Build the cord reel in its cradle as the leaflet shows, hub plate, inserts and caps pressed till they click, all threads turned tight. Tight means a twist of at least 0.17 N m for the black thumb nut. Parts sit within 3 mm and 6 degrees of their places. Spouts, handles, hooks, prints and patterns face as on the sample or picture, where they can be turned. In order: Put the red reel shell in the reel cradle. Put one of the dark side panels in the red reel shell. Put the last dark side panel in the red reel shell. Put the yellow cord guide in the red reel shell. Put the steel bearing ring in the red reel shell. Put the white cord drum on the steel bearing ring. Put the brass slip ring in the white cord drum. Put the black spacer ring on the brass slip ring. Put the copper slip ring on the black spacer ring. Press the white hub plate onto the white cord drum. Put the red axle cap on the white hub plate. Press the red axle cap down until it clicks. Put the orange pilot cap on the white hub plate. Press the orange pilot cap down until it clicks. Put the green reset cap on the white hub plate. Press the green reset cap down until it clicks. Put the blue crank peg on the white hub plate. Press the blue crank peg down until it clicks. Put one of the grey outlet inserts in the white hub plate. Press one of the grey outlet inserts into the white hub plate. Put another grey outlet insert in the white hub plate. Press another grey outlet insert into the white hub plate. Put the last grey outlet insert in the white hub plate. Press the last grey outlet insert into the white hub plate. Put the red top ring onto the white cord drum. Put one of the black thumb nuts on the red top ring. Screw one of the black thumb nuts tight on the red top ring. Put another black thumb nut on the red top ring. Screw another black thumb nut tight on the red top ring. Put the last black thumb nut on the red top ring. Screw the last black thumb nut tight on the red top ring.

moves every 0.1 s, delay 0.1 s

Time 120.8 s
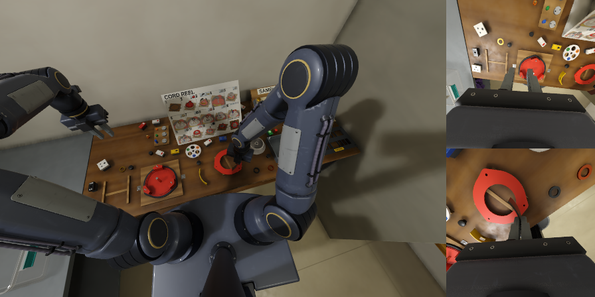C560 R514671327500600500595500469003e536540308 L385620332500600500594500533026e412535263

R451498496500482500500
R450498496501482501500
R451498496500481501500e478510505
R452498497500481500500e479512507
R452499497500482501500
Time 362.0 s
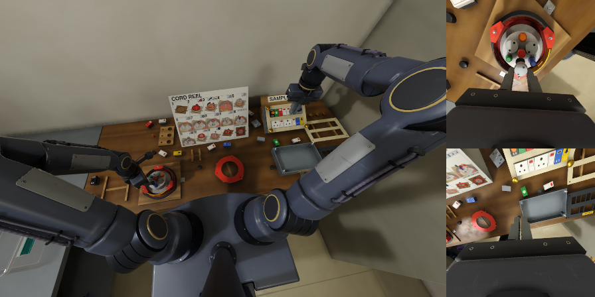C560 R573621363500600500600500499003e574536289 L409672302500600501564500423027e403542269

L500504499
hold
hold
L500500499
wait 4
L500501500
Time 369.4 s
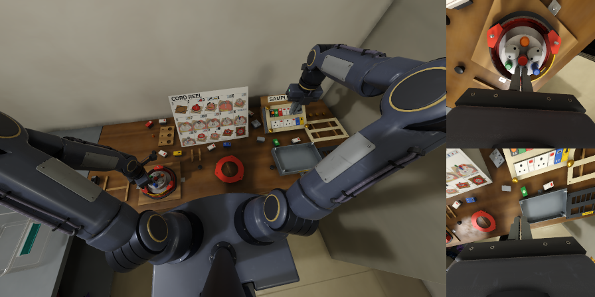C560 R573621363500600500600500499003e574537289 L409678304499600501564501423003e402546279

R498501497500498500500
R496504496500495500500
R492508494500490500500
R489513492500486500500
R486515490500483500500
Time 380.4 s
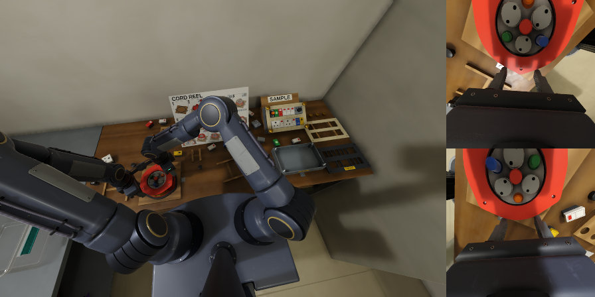C560 R431681321501600500436500577058e495578322 L399681295500600500564500423058e398547274

R499502497 L503503501
R499504497 L503504501
R499505497 L503505501
R499504497 L503505501
R499502497 L503503501
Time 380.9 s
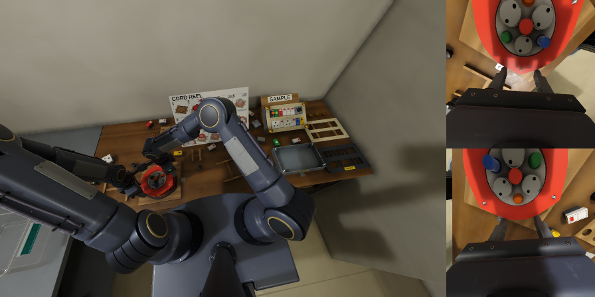C560 R431684321501600500436500577058e494579322 L399684295500600500564500423058e398549277

hold
hold
R500500498 L501500499
R502499500 L499500498
R503498501 L498498497
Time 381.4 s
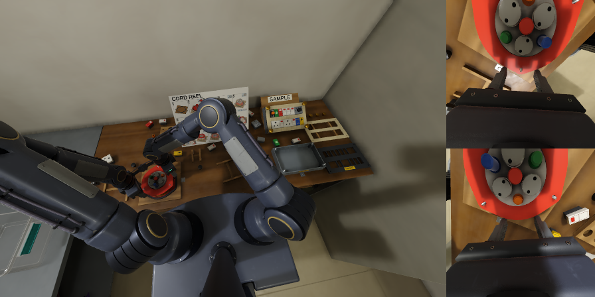C560 R431685321501600500436500577058e494580322 L399685295500600500564500423058e398549278

R504496502 L498496496
hold
hold
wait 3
R502499499 L502499499
R503499500
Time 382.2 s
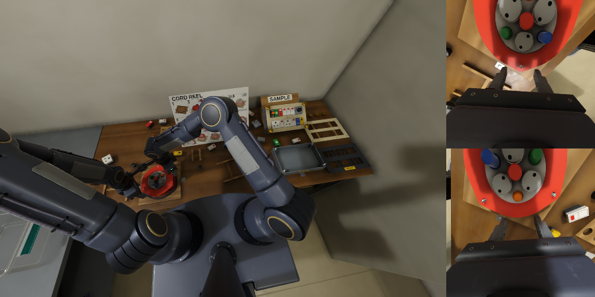C560 R432684322500600500436500577058e495579323 L398684294500600500564500423058e397549276

hold
hold
hold
R501494499 L502494499
R501486499 L502486499
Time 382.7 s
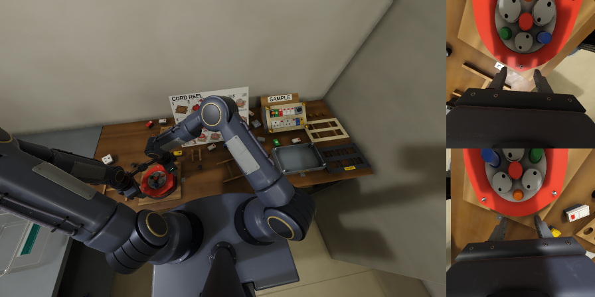C560 R432683322500600500436500577058e496579323 L399684294500600500564500423058e397549276

R501473499 L501475499
R502464499 L502467500
R508467500 L507471502
R514472503 L511478504
R514482504500503500500 L510488504500496500500
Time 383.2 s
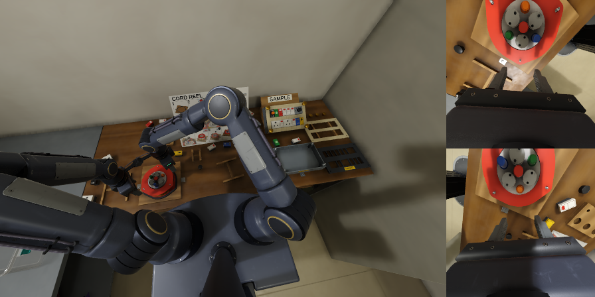C560 R434669323500600500436500577058e501570322 L400670295500600500564500423058e401541263

R513490503500505500500 L508495504500492500500
R519492504500507500500 L509499504500488500500
R529490508500509500500 L512500506500484500500
R540487511500511500500e534483505 L518501508501482500500
R547484513500512500500 L521502509501481500500
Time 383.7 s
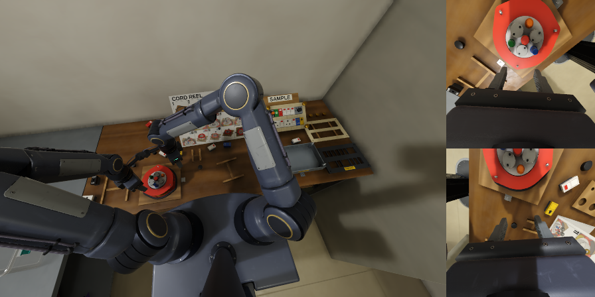C560 R446662326500600500446500584058e510563322 L406668298500600500579500438058e404539263

R549483513500513500500 L522502510500481500500
R550483513500513500500 L522502510500481500500
R549484513500513500500 L521502510500482500500
R550484514500513499500 L522503510500482500480
R549484514500513499500 L522502510500481500500
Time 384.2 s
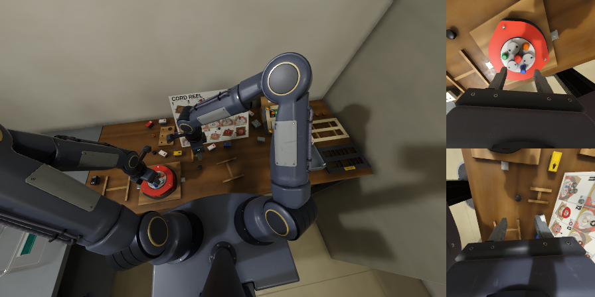C560 R472654334499600500469499595058e533551321 L417670303500600500595500469058e409539272

R549484513499513500500 L521502510500481500500
R549484513500513500500 L521502510501482499500
R549484514500513500500 L522502510501482499500
R548484513500512500500 L522502510500481500500
R549484513500512499500 L521503511500481500500
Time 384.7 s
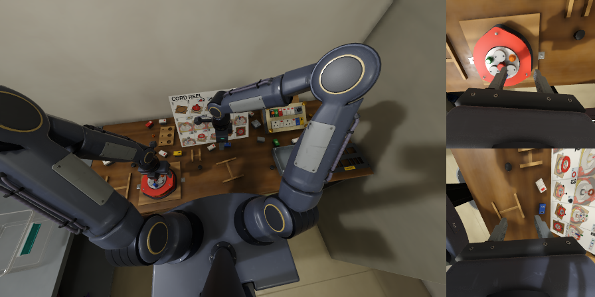C560 R498645342499600500493500600058e554543312 L428671309500600500600500504058e416540281

R549483513500513499500 L521503511500482500500e515503515
R549484513500513500500 L521502510500482500500
R549484514500513500500 L521502510500481500500
R549483514500513499500 L521502510501481500500
R548484513500513499500 L521502510501482499500
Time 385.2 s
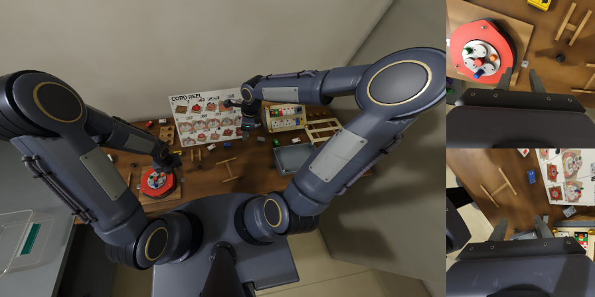C560 R525636350500600500517500598058e567538298 L439673316499600500592501539038e427541289

R549484513500513500500 L521502510500482499500
R548484514500513500500 L521503509500482500500
R548484514500513500500 L520503510500482500500
R547484513500513499500 L520502510500482499500
R548483513500513499500 L520502510501481499500
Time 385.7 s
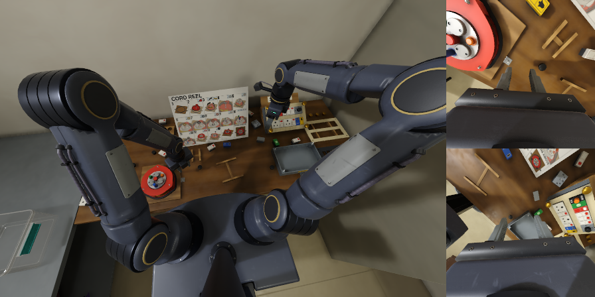C560 R552628358499600500541500591058e573537290 L451675322500600500573500568038e438543295

R543485511500511500500 L520502509501482500500
R537487510500510500500 L520502509500483500500
R527491507500507499500 L516502508500483500500
R515494504500504499500 L510502505500483500500
R507497501 L506502503500486499500
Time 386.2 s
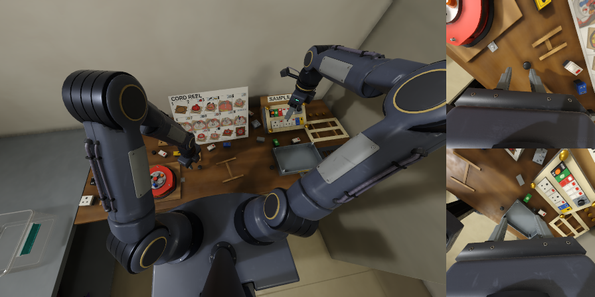C560 R571621363500600500557501582058e575537289 L461676327499600500546500589038e449545298

R501498499501501500500 L504502502500490499500
L507507503501495500500
L510513504
L508517503
L504517502
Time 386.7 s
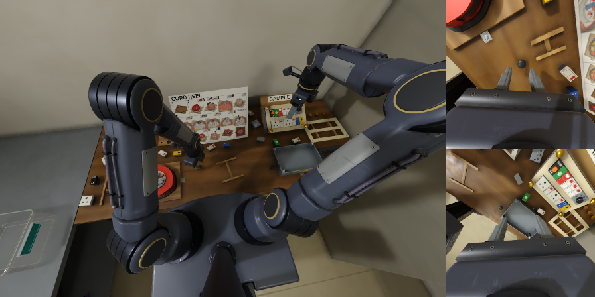C560 R572621364500600500558500581058e575537289 L465681329499600501535500594038e455548301

L501512500
L500506499
L499502499
hold
L499500499
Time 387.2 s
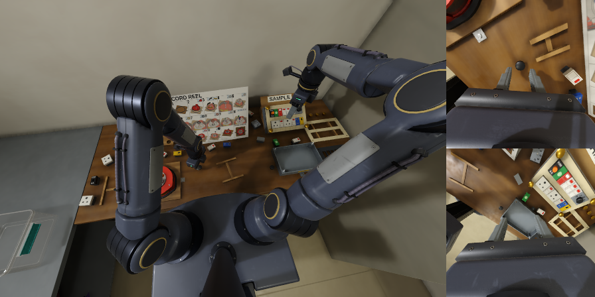C560 R572621364500600500558500581058e575537289 L466685330500600501535499594038e457552305

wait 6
R498499499 L498500499
hold
R498499499 L498499499
hold
hold
hold
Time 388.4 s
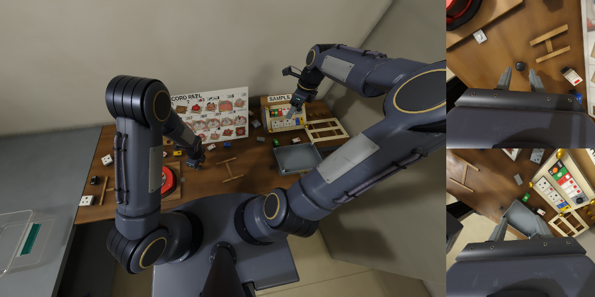C560 R572621364500600500558500581058e575537289 L465685330500600501535499594038e457552305

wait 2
L500504499
L500510499
L499516499499500499500
L499519499
L499515499
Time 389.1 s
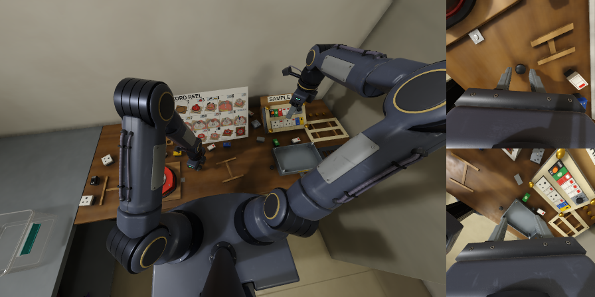C560 R572621364500600500558500581058e575537289 L465691330500600500535500594038e457556308

L500510499
L500505499
hold
hold
L499499499500500500474
hold
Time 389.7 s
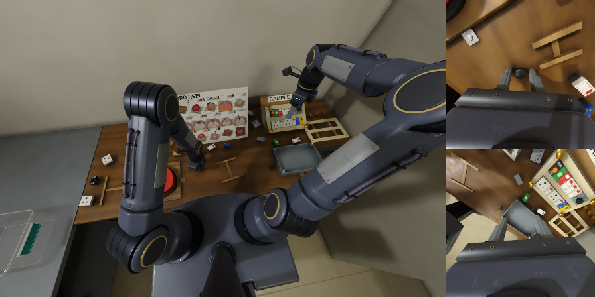C560 R572621364500600500558500581058e575537289 L465695330500600500535500594038e458560312

hold
hold
hold
hold
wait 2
L500494499
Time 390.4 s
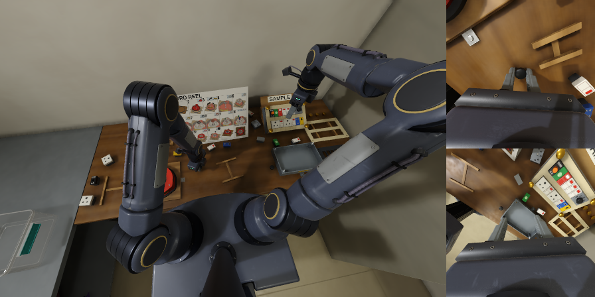C560 R572621364500600500558500581058e575537289 L465695330500600500535500594023e458560311

L500487499
L499475499
L497465499
L492464498
L488469498e482478480
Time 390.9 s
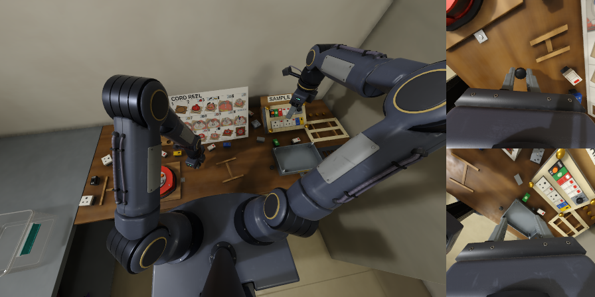C560 R572621364500600500558500581058e575537289 L465683330501600500535500594023e456552305

L487478498500498500500e484485486
L486487498500496500500e488491491
L479491498500492500500e486494493
L469491497500489500500e481493492
L458491496500487500500e475493491
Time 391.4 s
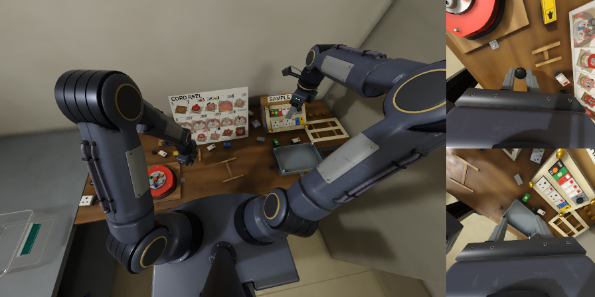C560 R572621364500600500558500581058e575537289 L455674329501600500526500596023e448544297

L451492495500486500500e471494491
L449493495500486501500e470496490
L448492495500486501500e472497489
L449492496500486500500
L454493496500487500500
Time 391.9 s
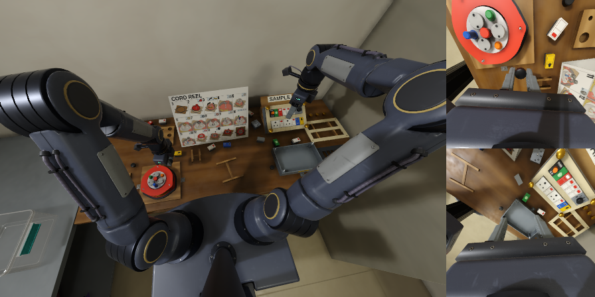C560 R572621364500600500558500581058e576537289 L429669327500600500501500600023e432541291

L464495496500489501500
L474496497500491501500
L483499498500494500500
L488502499500497500500
L491509499
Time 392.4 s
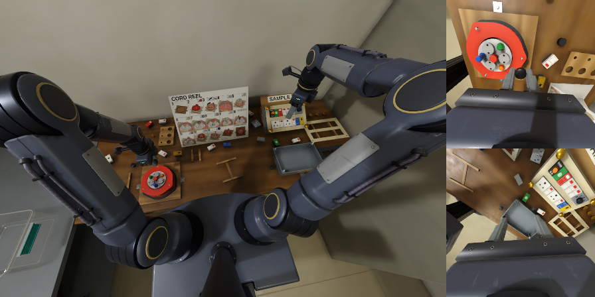C560 R572621364500600500558500581058e576537289 L414668326500600500484500599023e424541288

L493514499
L497512499501499500500
L500507499
L500505498500500500500
L500504499
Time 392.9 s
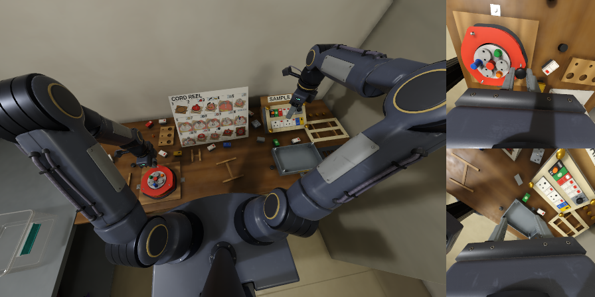C560 R572621364500600500558500581058e576537289 L412673325500600500483500599023e422544292

L500502500
L500501499
hold
hold
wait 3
L499501500
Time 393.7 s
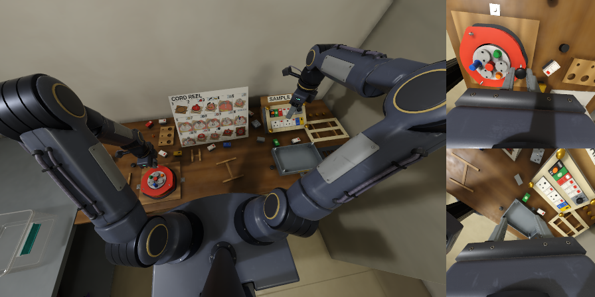C560 R572621364500600500558500581058e576537289 L412674325500600500483500599023e422545293

L499504500
L500507500
L500508499
L500506499
L500504499
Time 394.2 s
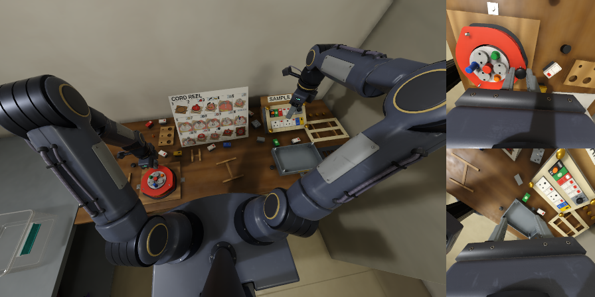C560 R572621364500600500558500581058e576537289 L411678326500600500483500599023e421547295

L500502499
L500502499
L500502499
L500502499
L500502499
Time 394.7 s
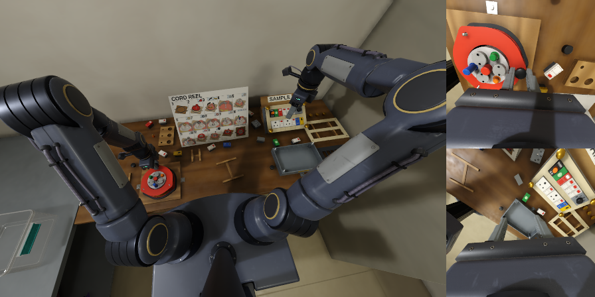C560 R572621364500600500558500581058e576537289 L411679326500600500483500599023e421548297

L500502499
L499502500
L499502499
hold
hold
L500501499500522500500
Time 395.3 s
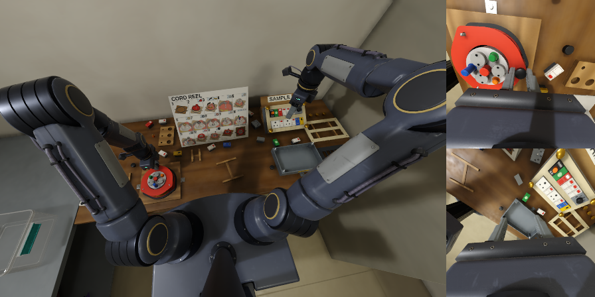C560 R572621364500600500558500581058e576537289 L411680326500600500483500599023e420549298

L500501499500543500500
L500501500500551500500
L500500500500552500500
L500500500501552500500
L500500500501552500500
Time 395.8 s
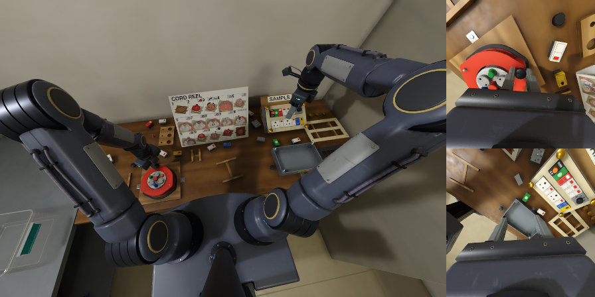C560 R572621364500600500558500581058e576537289 L411680326500600500550500586023e415550295

L500500499500553500500
L500500499500551500500
L500500499500550500500
L500500499501551500500e481507493
L500500499501551500500
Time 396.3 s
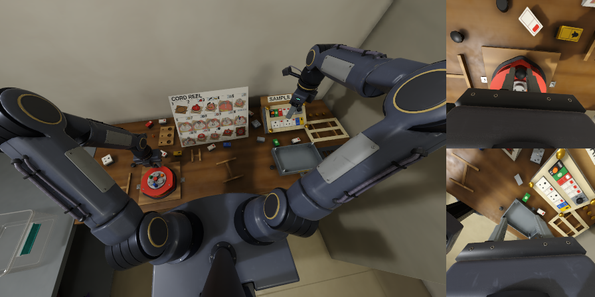C560 R572621364500600500558500581058e576537289 L412680326500600500600500506023e406551291

L500500499500552500500
L500500499500552500500
L500500499500552500500
L500500499500551500500
L500500499500550500500
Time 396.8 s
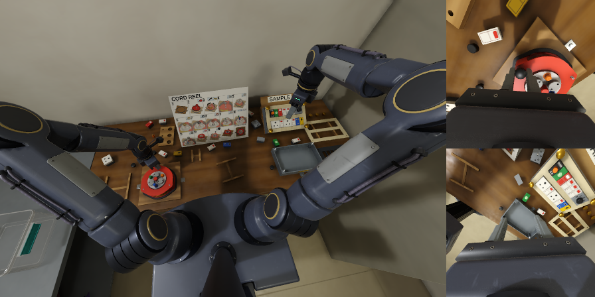C560 R572621364500600500558500581058e576537289 L412681326500600500561500421023e397555287

L500500499500550500500
L500500499500552500500
L500500499500552500500
L500500499500552500500
L500500499500551500500
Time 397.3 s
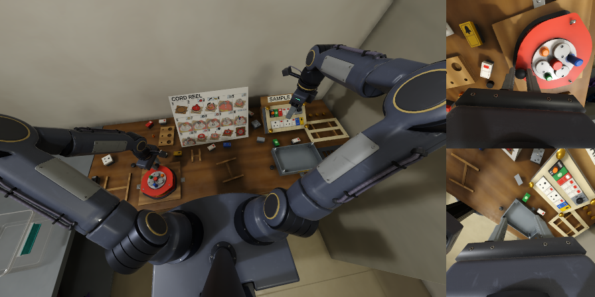C560 R572621364500600500558500581058e576537289 L412681326500600500470500405023e391559284

L500500499500549500500
L500500499500530500500
hold
hold
hold
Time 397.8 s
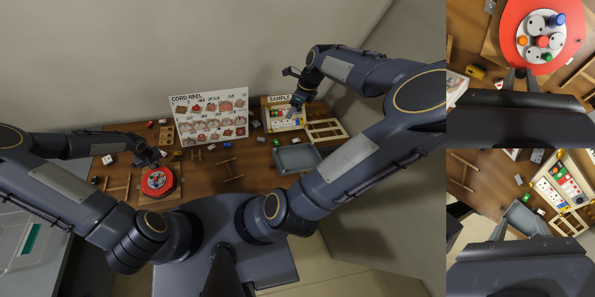C560 R572621364500600500558500581058e576537289 L412681326500600500418500443023e387561282

L500500499501500500510
L500500499501500500508
L500500499500500500500
L500500499
L500500499500488500500e500501500
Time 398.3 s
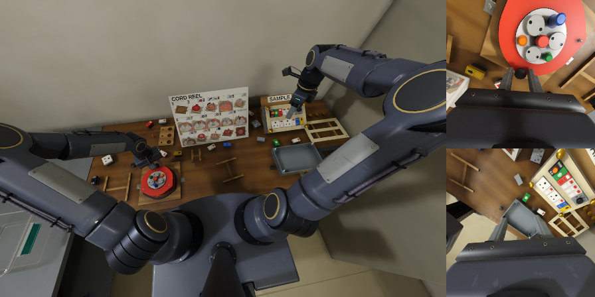C560 R572621364500600500558500581058e576537289 L412681326500600500418500443031e387561282

L500499499500467500500
L500499499500453500500
L500499500500448500500
L500499500500448500500
L500498499500448500500
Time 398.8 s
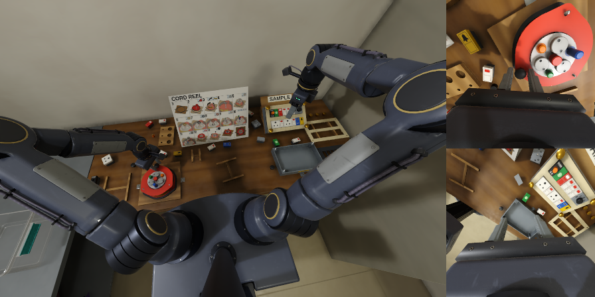C560 R572621364500600500558500581058e576537289 L412680326500600500475500403031e390559284

L500498499500448500500
L500499499500447500500
L500499499500447500500
L500499499500448500500
L500500499500448500500e511495506
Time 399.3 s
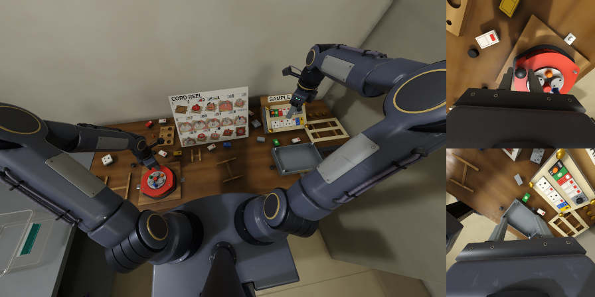C560 R572621364500600500558500581058e576537289 L412680326500600500567500426031e398554287

L500500499500448500500
L500499500500449500500
L500499499500449500500
L500500499500448500500
L500500499500449500500
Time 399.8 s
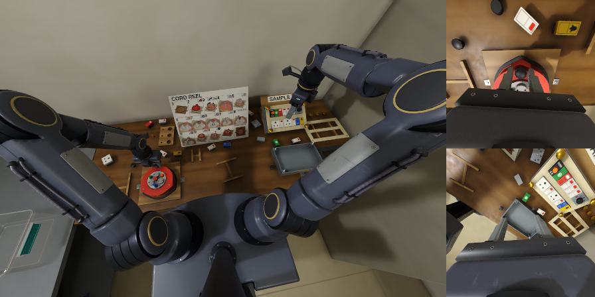C560 R572621364500600500558500581058e576537289 L411680326500600500599500516031e405551291

L500499499500449500500
L501499499500447500500
L501500499500448500500
L500500499500449500500
L499499499501448500500
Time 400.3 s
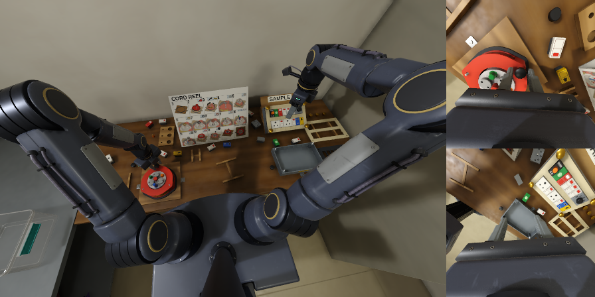C560 R572621364500600500558500581058e576537289 L412680326500600500542500591031e414549295

L500499499501448500500
L500500499500449500500
L500500499500449500500e513501507
L500499499500448500500
L500499498500449499500
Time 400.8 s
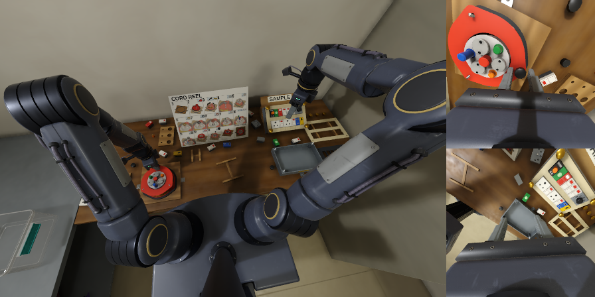C560 R572621364500600500558500581058e576537289 L411680326500600500447500585031e423549299

L500500499500449500500
L500500499500449500500
L500499500500461500500
L500499499500481500500
L500500499
